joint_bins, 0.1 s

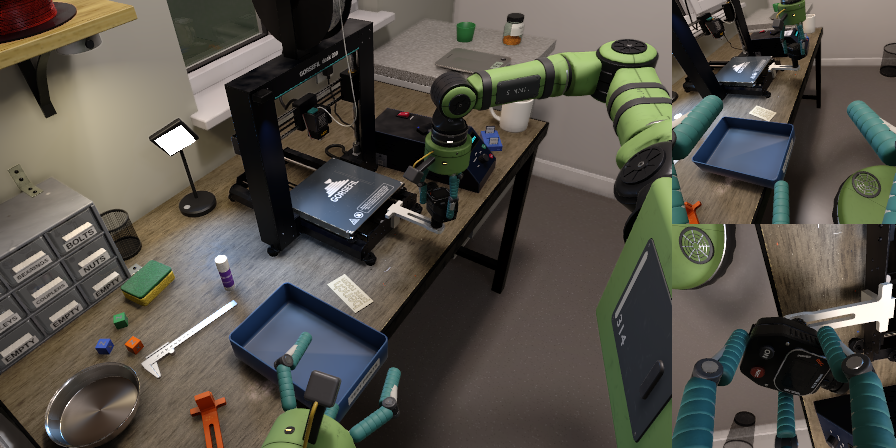R joints 37 94 -39 116 -88 86 -64, 352 -429 902, 0 0 -100, 100 -3 0, 63. L joints 33 42 -18 114 -63 73 -28, 416 71 1044, -4 -97 -24, -95 -3 30, 102. Torso joints 672. Camera 316 343 1511, 25 -71 -65, -96 -27 -7

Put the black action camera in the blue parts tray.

128 128 128 128 128 128 128 148 128 128 128 128 128 128 128 255 128
